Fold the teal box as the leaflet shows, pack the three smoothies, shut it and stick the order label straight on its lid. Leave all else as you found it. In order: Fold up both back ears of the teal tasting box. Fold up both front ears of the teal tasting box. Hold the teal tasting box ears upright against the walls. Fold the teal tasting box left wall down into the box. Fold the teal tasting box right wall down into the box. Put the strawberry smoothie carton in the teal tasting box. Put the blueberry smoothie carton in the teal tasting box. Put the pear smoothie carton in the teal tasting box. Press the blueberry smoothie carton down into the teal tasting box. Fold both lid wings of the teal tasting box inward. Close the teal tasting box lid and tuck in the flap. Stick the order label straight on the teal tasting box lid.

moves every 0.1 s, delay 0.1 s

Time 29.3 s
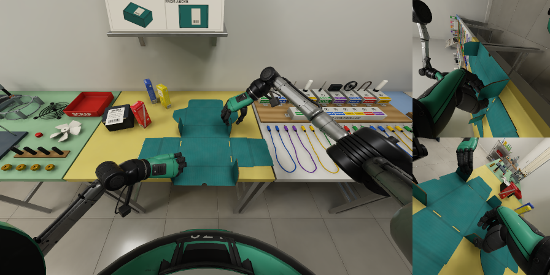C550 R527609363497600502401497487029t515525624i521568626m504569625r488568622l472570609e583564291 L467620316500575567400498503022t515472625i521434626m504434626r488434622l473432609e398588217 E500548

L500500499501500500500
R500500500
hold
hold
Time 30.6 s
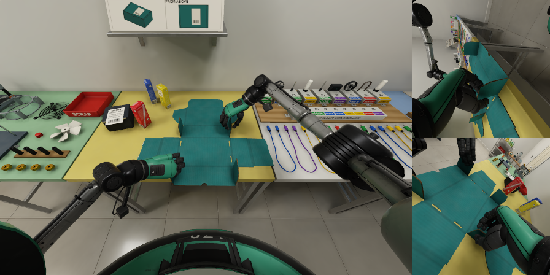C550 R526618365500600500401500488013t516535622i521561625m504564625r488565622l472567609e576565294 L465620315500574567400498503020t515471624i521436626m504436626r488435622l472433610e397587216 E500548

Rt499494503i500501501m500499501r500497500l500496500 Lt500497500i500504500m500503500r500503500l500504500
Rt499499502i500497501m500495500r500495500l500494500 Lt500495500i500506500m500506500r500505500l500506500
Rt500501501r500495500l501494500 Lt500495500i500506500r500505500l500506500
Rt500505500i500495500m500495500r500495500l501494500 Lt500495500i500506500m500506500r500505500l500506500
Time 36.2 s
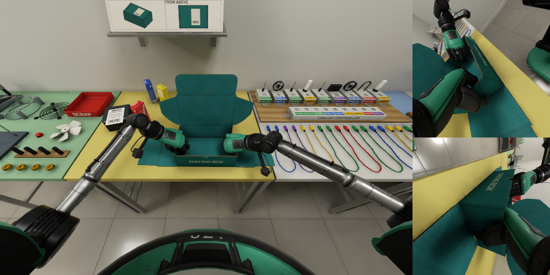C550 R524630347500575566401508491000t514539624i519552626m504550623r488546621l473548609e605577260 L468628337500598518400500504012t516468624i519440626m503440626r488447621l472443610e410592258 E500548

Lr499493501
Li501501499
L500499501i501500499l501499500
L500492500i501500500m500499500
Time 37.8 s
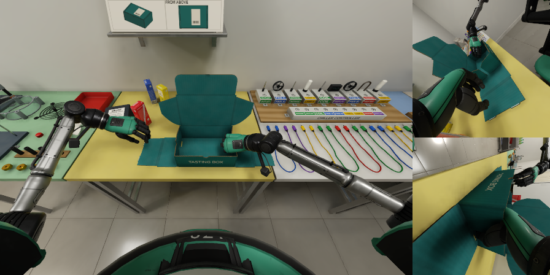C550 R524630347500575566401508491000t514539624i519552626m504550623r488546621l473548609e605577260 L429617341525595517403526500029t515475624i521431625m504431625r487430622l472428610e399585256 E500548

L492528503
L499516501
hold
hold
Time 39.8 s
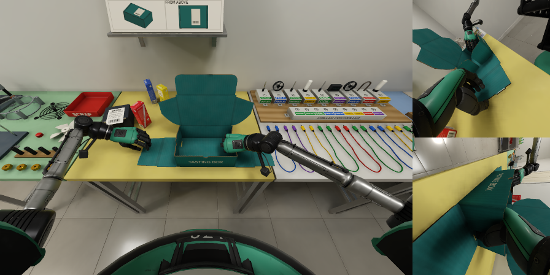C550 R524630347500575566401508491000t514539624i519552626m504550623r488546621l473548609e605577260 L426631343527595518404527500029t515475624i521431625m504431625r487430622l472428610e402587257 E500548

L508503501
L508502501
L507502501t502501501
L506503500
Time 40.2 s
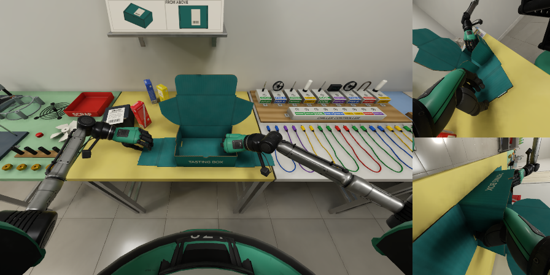C550 R524630347500575566401508491000t514539624i519552626m504550623r488546621l473548609e605577261 L429631343527595518404527501030t514476624i521431625m504431625r487430622l472428610e402588257 E500548

L505503500
hold
Lt502496500
L502504501
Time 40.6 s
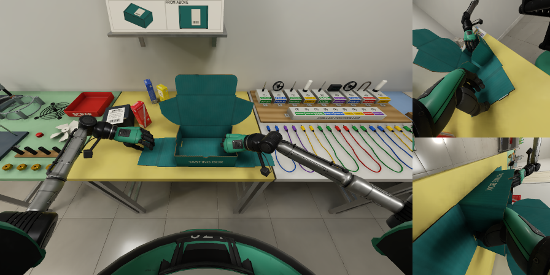C550 R524630347500575566401508491000t514539624i519552626m504550623r488546621l473548609e605577261 L430630343526595518404527500033t514479625i521431625m504431625r487430622l472428610e403588257 E500548

Lt503494499
hold
Lt503493499
L502503500t503492499
L503500500
L504497500t503491499
L505491501
L505485501t503489498
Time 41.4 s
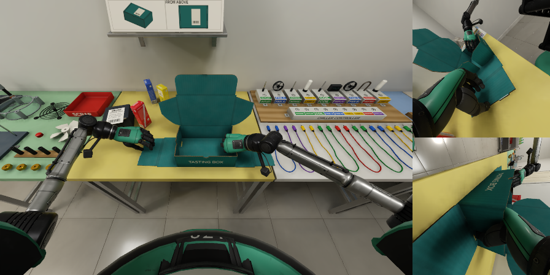C550 R524630347500575566401508491000t514539624i519552626m504550623r488546621l473548609e605577260 L431630342526595518404527500034t515480625i521431625m504431625r487430622l472428610e403588256 E500548

L506481501500500497500t503487498
L507480500500500495500t502486498
L509481500499500493500
L512481500499500491500t502485497
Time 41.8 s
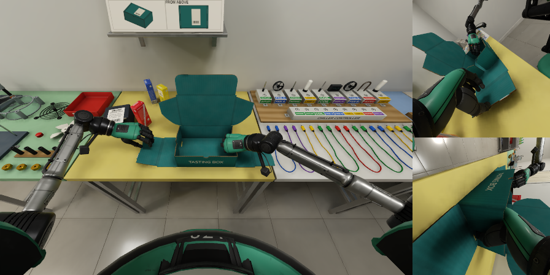C550 R525630347500575566401508491000t514539624i519552626m504550623r488546621l473548609e605577260 L432623343529594518404529500034t515480625i521431625m504431625r487430622l472428610e402588256 E500548

L513483501499500490500t503484497
L514486501500500490500t503483496
L512493501500501493500t503483496
Lt503483496
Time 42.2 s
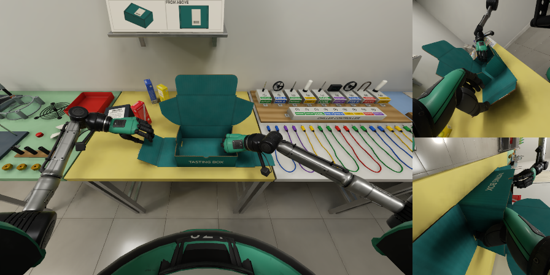C550 R525630347500575566401508491000t514539624i519552626m504550623r488546621l473548609e606577261 L435616343537591518407538499033t514479625i521431625m504431625r487430622l472428610e403588257 E500548

hold
Lt503491499
Lt503496500
Lt503501502
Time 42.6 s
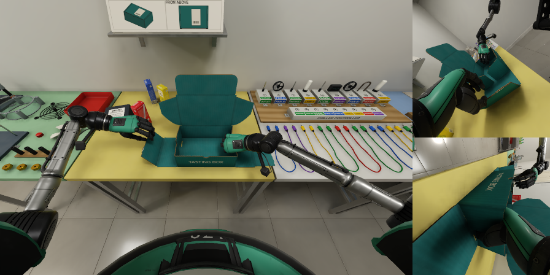C550 R524630347500575566401508491000t514539624i519552626m504550623r488546621l473548609e605577261 L436614343541590518409541500018t515464621i521431625m504431625r487430622l472428610e403588257 E500548

Lt503505503
Lt503508503
Lt503510503
Lt504509502
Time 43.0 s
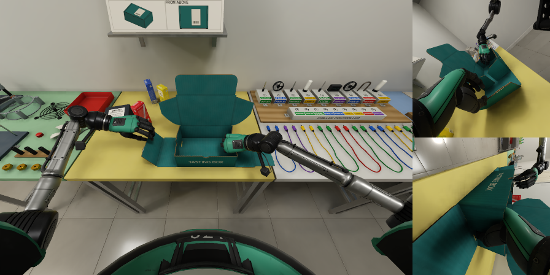C550 R524630347500575566401508491000t514539624i519552626m504550623r488546621l473548609e605577261 L436613343541589518409542500020t515466623i521431625m504431625r487430622l472428610e403588257 E500548

Lt504506501
L504506501499500499500
Lt503495500
Lt503492499
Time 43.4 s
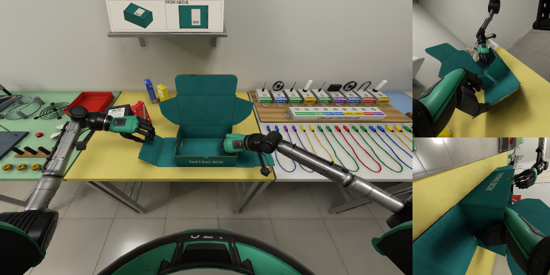C550 R524630347500575566401508491000t514539624i519552626m504550623r488546621l473548609e605577260 L436614343540590518409541500037t515483625i521431625m504431625r487430622l472428610e403588257 E500548

Lt503490499
Lt503488499
L494504500t503486498
L480506500499500500500t503485498
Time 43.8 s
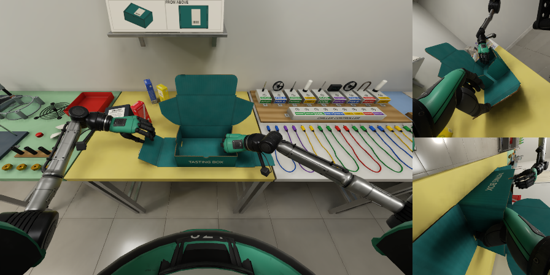C550 R524630347500575566401508491000t514539624i519552626m504550623r488546621l473548609e605577261 L436614343540590518409541500037t515484625i521431625m504431625r487430622l472428610e403588257 E500548

L471512500499500502500t503487498
L469519501500500504500t499499500
L476526500500500504500t498505501
L486528501500500503500t497506501
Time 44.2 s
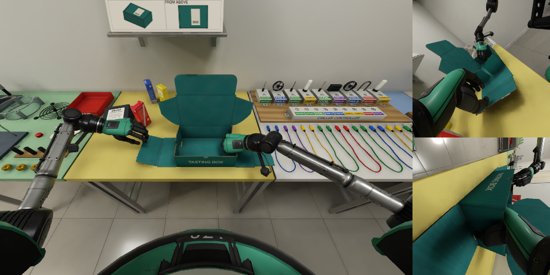C550 R524630347500575566401508491000t514539624i519552626m504550623r488546621l473548609e605577260 L427619342538591517408539500023t518469623i521431625m504431625r487430622l472428610e401586257 E500548

L497524502500500503500t498504500
L506519503500500503500t499502500
L512512502
L516507501
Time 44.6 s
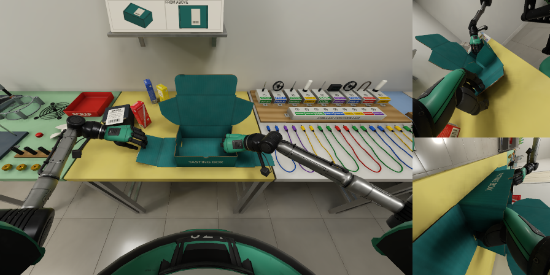C550 R524630347500575566401508491000t514539624i519552626m504550623r488546621l473548609e605577260 L424628342534592518406535500029t515475624i521431625m504431625r487430622l472428610e402587258 E500548

L517501501
L517498501500500499500
L515491501500500496500
L513483500500500494500r500501500l500501500
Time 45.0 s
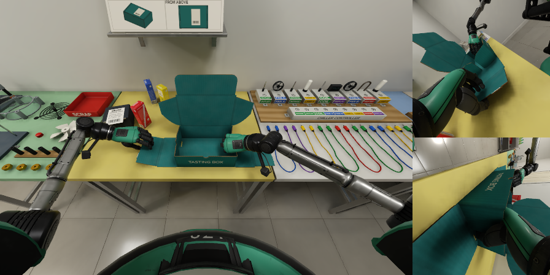C550 R524630347500575566401508491000t514539624i519552626m504550623r488546621l473548609e605577260 L431629343534592518406534500029t515475624i521431625m504431625r487430622l472428610e404589257 E500548

L513473498500500492500t500498500r500505500l500504500
L516467493500500491500t501492499i500503500m500502500l500505500
L522465492499500493500t501485497i500506499m500503499r500504500
L529467496499500498500t502478493i500510497m500506498
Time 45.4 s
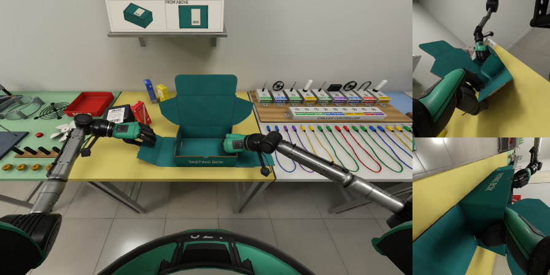C550 R524630347500575566401508491000t514539624i519552626m504550623r488546621l473548609e605577260 L436621342541589518409542500029t515475624i521431625m504431625r487433622l472431610e404590255 E500548

L535470500500500504500t501488496i500505498m500503499
L540473501500500509500t501493498i500503500m500503500r500503500l500503500
L542477500500500511500t501500501
L544480501500500511500t501500501
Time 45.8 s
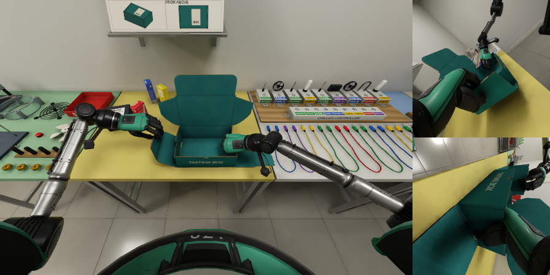C550 R524630347500575566401508491000t514539624i519552626m504550623r488546621l473548609e605577260 L450607340539590518408540500006t515459620i521439623m504436624r487436622l472434610e405591255 E500548

R499512497 L545485501500500511500t500514504i500495502m500498501r500496500l500498499
L547489501500500511500t501514503r500496500l500497499
L547499501500500510500t501513503i500496501l501498499
L545508501500500508500t501507501l501500500
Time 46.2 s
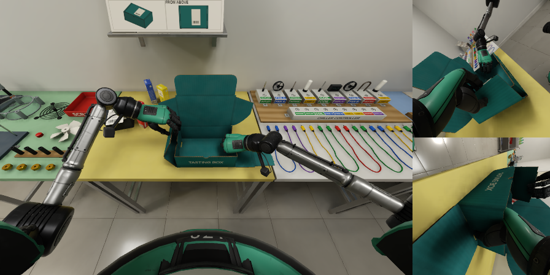C550 R524630347500575566401508491000t514539624i519552626m504550623r488546621l473548609e605577261 L467600340524595517403525500021t515472624i521436625m504435625r487435622l472432609e409589262 E500548

L540520501t501504501i500499500m500499501r500499500l501500500
L532528501t501501500m500499500
L520534501500500500500t501502500i500498500m500497500r500497500l500498500
L509533501t501499500i500499500m500499500r500499500l499500500
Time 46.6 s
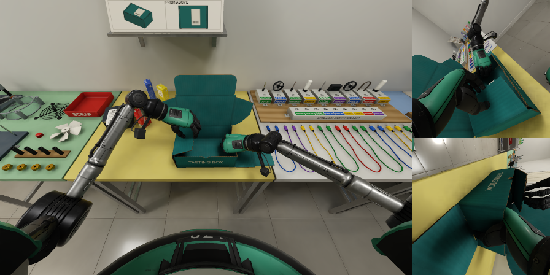C550 R524630347500575566401508491000t514539624i519552626m504550623r488546621l473548609e605577261 L483606340517597517401517500028t515478625i521434626m504434626r487434622l473432609e415591266 E500548

L502525502t501499499i500498500m500498500r500498500l499498500
L498516502t501499499
L497508501
Lt501501500i500499500m500499500r500499500l500499500
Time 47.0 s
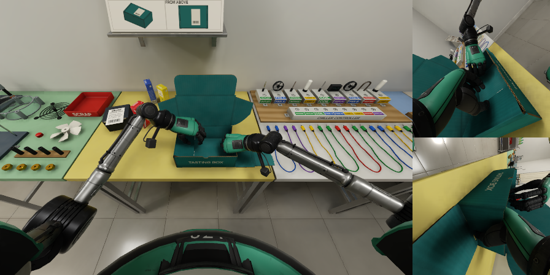C550 R524630347500575566401508491000t514539624i519552626m504550623r488546621l473548609e605577260 L486615340517597517401517500029t515477625i521432626m504432625r487432622l472430609e417593264 E500548

L499496502
L499489502i500499500m500499500r500499500l500498500
L495476502t501504500i500497500m500497500r500497500l500497500
L489464501t500503500i500499500m500499500r500499500l500499500
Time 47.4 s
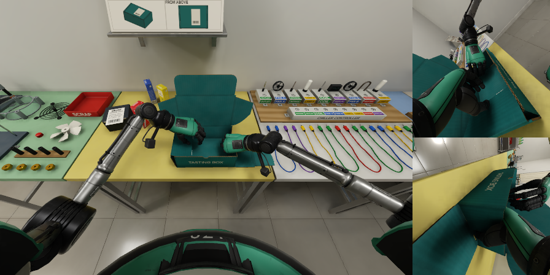C550 R524630347500575566401508491000t514539624i519552626m504550623r488546621l473548609e605577260 L485615340517597517401517500030t516476624i521431626m504431625r487431622l472429609e417593264 E500548

L480459501t500506500i500495500m500495500r500495500l500496500
L472462502500500499500t500503500i500499500m500499500r500499500l500499500
L466470502500500497500t500507500i500494500m500494500r500494500l500494500
L462478502499500496500t500501500i500499500m500499500r500499500l500499500
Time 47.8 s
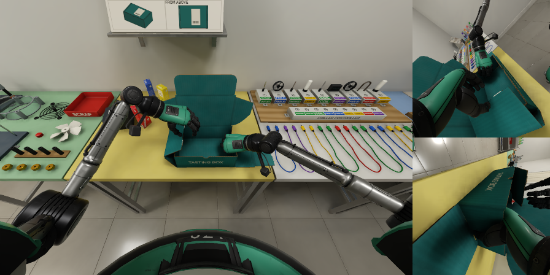C550 R524630347500575566401508491000t514539624i519552626m504550623r488546621l473548609e605577260 L478599340517597518402517500039t516482624i521427626m504427625r487427622l472425609e412589267 E500548

L462487501499500496500t499503500i500494500m500494500r500494500l500494500
L463493502499500496500t499498500i500498500m500498500r500498500l500498500
L460498502500500496500t500504500i500494500m500494500r500494500l500494500e488498490
L454501502500500497500t500500501i500498500m500498500r500498500e487498488
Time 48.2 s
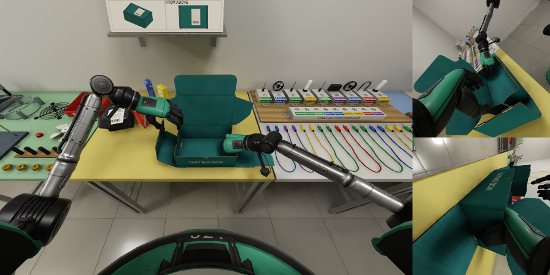C550 R524630347500575566401508491000t514539624i519552626m504550623r488546621l473548609e605577260 L465593340522596518403522500046t515485624i521423626m504423625r487422622l472421609e406586264 E500548

L449504501499500497500t500505500i500495500m500495500r500495500l500495500
L447506502499500497500t500501500i500499500m500498500r500498500l500499500
L455507502t500505500i500495500m500495500r500495500l500497500
L468507502500500499500t500505500i500495500m500496500r500496500l501500501
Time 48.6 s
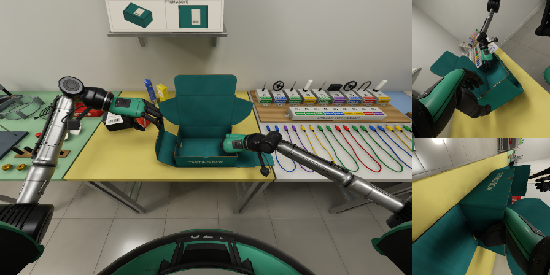C550 R524629347500575566401508491000t514539624i519552626m504550623r488546621l473548609e605577260 L444593340527595518404528500054t515488624i521418626m504418625r487417622l472415609e400585259 E500548

L482504502l501500500
L493502501l500498500
L498501501
hold
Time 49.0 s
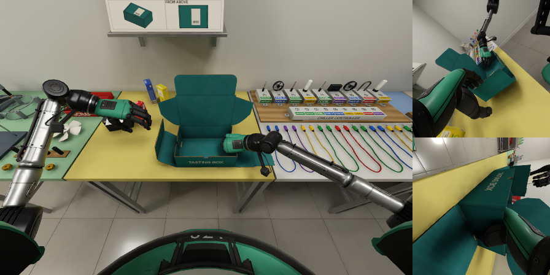C550 R524629347500575566401508491000t514539624i519552626m504550623r488546621l473548609e605577260 L435595340529594518404529500063t515492625i521414626m504414625r487414622l473414610e398584258 E500548

hold
L497505500500500499500
L494512499
L494525499499499497500
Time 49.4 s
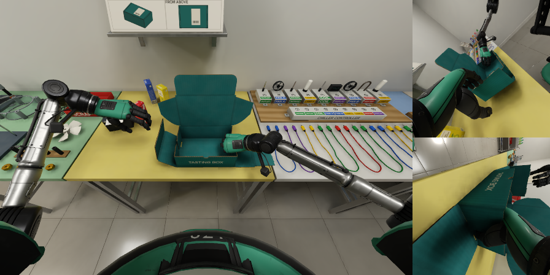C550 R524629347500575566401508491000t514539624i519552626m504550623r488546621l473548609e605577260 L435595340529594518404529500063t515492625i521413626m504414625r487414622l473411609e398584258 E500548

L496535499499499497500
L501543500500499496500
L508543501500500496500
L522533502500500494500
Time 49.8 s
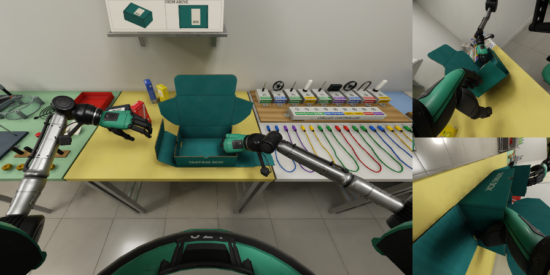C550 R524629347500575566401508491000t514539624i519552626m504550623r488546621l473548609e605577260 L433605339532593518405532499063t515492625i521414626m504414625r487414622l473411609e399587254 E500548

L534518501500500493500
L541502501500500490500
L543493501500500487500
L545493501500500486500
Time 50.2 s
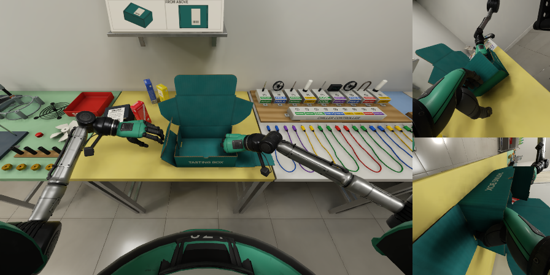C550 R524629347500575566401508491000t514539624i519552626m504550623r488546621l473548609e605577260 L443616339540590518409540499063t515493625i521414626m504414625r487414622l473411609e406592252 E500548

L546496501500500487500
L544498501500500490500
L540500502r500501500l500501500
L530503502501500507500t500495500i500502500m500501500
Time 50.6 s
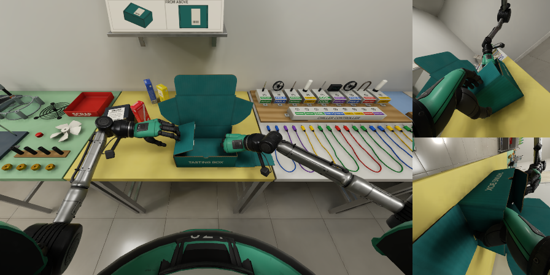C550 R524629347500575566401508491000t514539624i519552626m504550623r488546621l473548609e605577260 L463613339556581518418558499063t515493625i521414626m504414625r487414622l473411609e415597252 E500548

L520505502502499517500t501490500i500505500m500503500r500503500l500503500
L510508502504498521500t501481498i500510499m500506499
L504509501506497520500t501481497i500510499m500507499r500506500l500506500
L502510501507497518500t500489499i500504500m500503500
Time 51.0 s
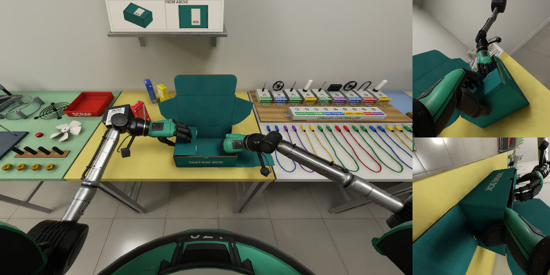C550 R524629347500575566401508491000t514539624i519552626m504550623r488546621l473548609e605577260 L472615340542588521410543499054t515487624i521418625m504417625r487416622l473414610e415597253 E500548

L502510502507498515500t500496500i500500501m500499500
L502511503507498513500i500499500
L501512503508498512500t500492500i500506500m500505500r500503500l499503500
L500511502510498512500t500492499i500507499r500506500l499506500
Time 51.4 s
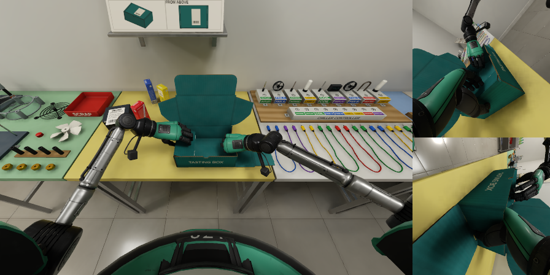C550 R524630347500575566401508491000t514539624i519552626m504550623r488546621l473548609e605577261 L472618340520593531402522499047t515482624i521421626m504419625r487421622l473419610e413596252 E500548

L498511502511499511500t500491499r500506500
L498512503512499510500t501489498i499506499m500504499r500506500l500505500
L498513504512500509500t501489498i499506499m500504499l500504500
L498513503511500509500t501489498i500506499m500504499r500503500
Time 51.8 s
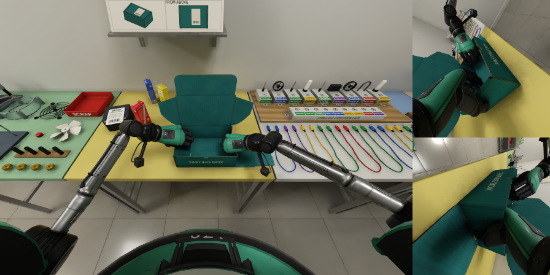C550 R524629347500575566401508491000t514539624i519552626m504550623r488546621l473548609e605577261 L471622341505589544400507499036t515477624i521427625m504426625r487427622l472425610e411596249 E500548

L498513503510500508500t501489498i500506500m500504500r500503500l500503500
L498513503510500507500t501488498i500505500m500503500
L498513503509501505500t501488497i500506499m500503500r500503500l500503500
L496513503506501502500t501486497i500508499m500504500r500503500l500503500
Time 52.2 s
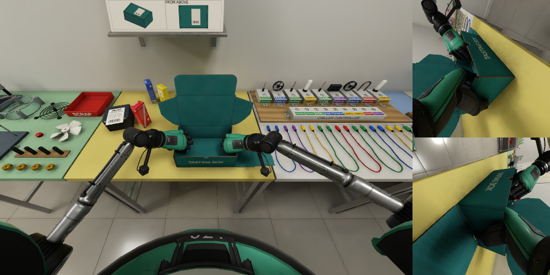C550 R524629347500575566401508491000t514539624i519552626m504550623r488546621l473548609e605577261 L470625342496583556400497499027t515473623i521431624m504430624r487431622l472429610e410597245 E500548

L495514503502500499500t502486497i500508499m500504500e501502492
L494514503500500498500t502485497i500508499r500502500l500502500e502502494
L496512502499500498500t503485496i500510498m500504500r500503500l500503500
L497510502t503485495i500510497m500504499r500503500l500504500
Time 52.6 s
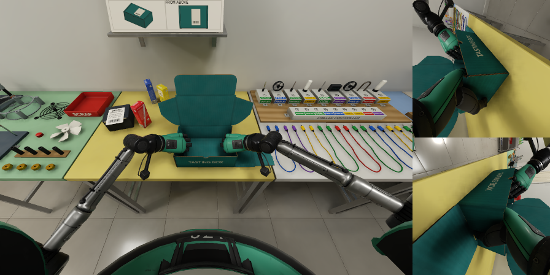C550 R524630347500575566401508491000t514539624i519552626m504550623r488546621l473548609e605577261 L468627343495578562400495499018t514468622i520434624m504435624r487434622l472432610e410597242 E500548

L497510502t504484495i500511497m500505499r500503500
L497510502t504482494i500511497r500503500l500502500
Lt505482494m500504499
Lt505480493i500511497m500504499l500502500
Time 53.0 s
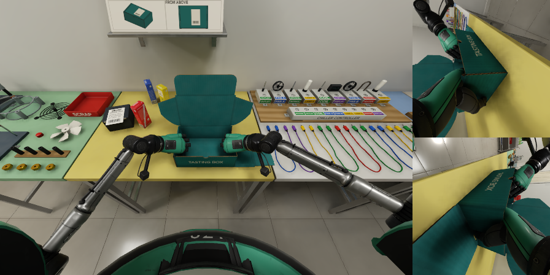C550 R524630347500575566401508491000t514539624i519552626m504550624r488546621l473548609e605577261 L468628343496578562400496498012t513465622i521438624m504438624r487438622l472436610e410597242 E500548

Lt506479492i500512496m500505498r500502500
Lt506478491i500513496l500502500
Lt506477491m501506498
hold
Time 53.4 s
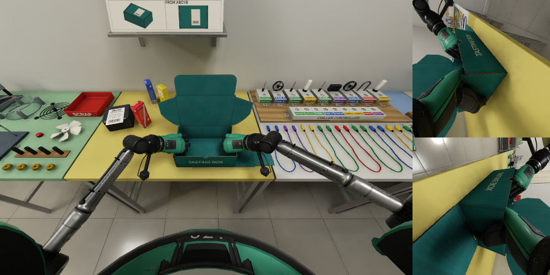C550 R524630347500575566401508491000t514539624i519552626m504550624r488546621l473548609e605577261 L467628343495578562400496498010t513464622i521439624m504439624r487440622l472438610e410597242 E500548

Li499512496
hold
L498510501499501498500t503488496i499506498m500502499
L498512501499501496500t500500499i501500500m499500500
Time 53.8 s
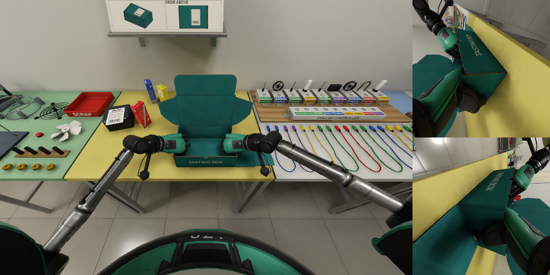C550 R524630347500575566401508491000t514539624i519552626m504550624r488546621l473548609e605577261 L467628343495578562400496498009t513464622i521440624m505440624r487440622l473439610e410597242 E500548

L498514502500501496500t500501500i501499500m500499500r500499500l500499500
L498515502500502497500
L497515502t503498501i499498501m500498501r500501499l500501500
L496515502t504492499i499502500m500500501
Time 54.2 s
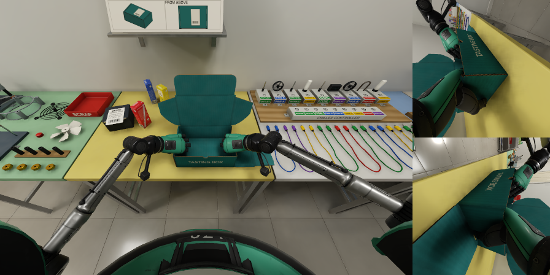C550 R524630347500575566401508491000t514540624i519553626m504550624r488546621l473548609e605577261 L468629343498579561400499498015t512469623i522438624m504439624r487440622l473438610e410597241 E500548

Lt504485497i499505499m500502500
Lt504484495i500506498m500503499r500501500
Lt504477492i500509497m500505498
L496514502t505472489i500511496m500506498
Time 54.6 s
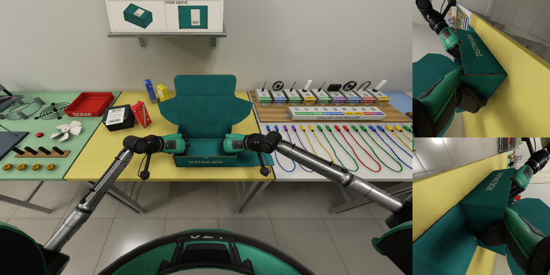C550 R524630347500575566401508491000t514540624i519553626m504550624r488546621l473548609e605577261 L468629343497580560400499497012t513467624i521440624m504440624r487441621l473439610e410597242 E500548

Lt505472488i499511496
Lt505472488i499510496m500505498r500502500l500502500
hold
hold
